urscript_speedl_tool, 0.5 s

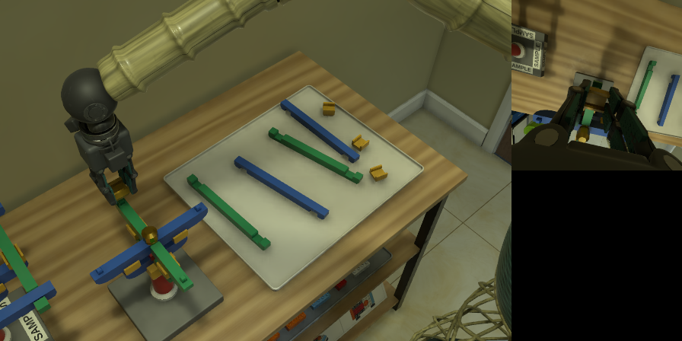R -265 861 666, -1 100 0, 79 1 61, 31. Base. Camera 1147, 0 78 63, 100 0 0

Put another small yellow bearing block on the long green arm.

speedl(in_tool([0.000, -0.001, 0.014, 0.00, 0.00, 0.00]), a=5)
rq_move(204)
set_base([0.000, 0.000, 0.000])
